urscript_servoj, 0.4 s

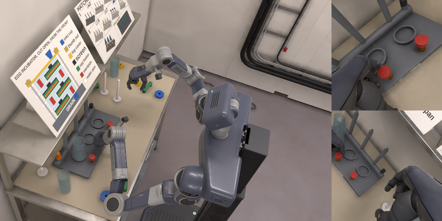R joints 62 82 -47 104 81 -98 15, 466 -269 1117, -1 1 -100, 94 34 -1, 25, tips 15 19 124, 15 74 125, 7 44 74, -10 40 66, -22 39 59. L joints 15 61 -68 89 42 -83 52, 513 -30 909, -19 -14 -97, -96 22 15, 64, tips 15 6 125, 15 -102 125, 6 -43 74, -10 -40 66, -21 -39 59. Torso joints 554. Base. Camera 184 898 2344, 6 -66 -75, -94 -28 17
servoj([1.0884, 1.4387, -0.8181, 1.8222, 1.4187, -1.7115, 0.2622]) # right
rq_move(189) # right
set_thumb([0.015, 0.019, 0.124]) # right
set_index([0.015, 0.074, 0.125]) # right
set_middle([0.007, 0.044, 0.074]) # right
set_ring([-0.010, 0.040, 0.066]) # right
set_little([-0.022, 0.039, 0.059]) # right
servoj([0.2673, 1.0612, -1.1826, 1.5571, 0.7414, -1.4556, 0.9121]) # left
rq_move(84) # left
set_thumb([0.015, 0.006, 0.125]) # left
set_index([0.015, -0.102, 0.125]) # left
set_middle([0.006, -0.043, 0.074]) # left
set_ring([-0.010, -0.040, 0.066]) # left
set_little([-0.021, -0.039, 0.059]) # left
set_torso([0.554])
set_base([0.000, 0.000, 0.0000])

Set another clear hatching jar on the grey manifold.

servoj([1.0893, 1.4416, -0.8144, 1.8233, 1.4221, -1.7140, 0.2640]) # right
rq_move(190) # right
set_little([-0.021, 0.039, 0.059]) # right
servoj([0.2849, 1.0410, -1.2214, 1.6357, 0.7461, -1.4876, 0.9504]) # left
rq_move(133) # left
set_thumb([0.014, 0.007, 0.125]) # left
set_index([0.018, -0.073, 0.129]) # left
set_torso([0.553])
set_base([0.000, 0.000, 0.0001])
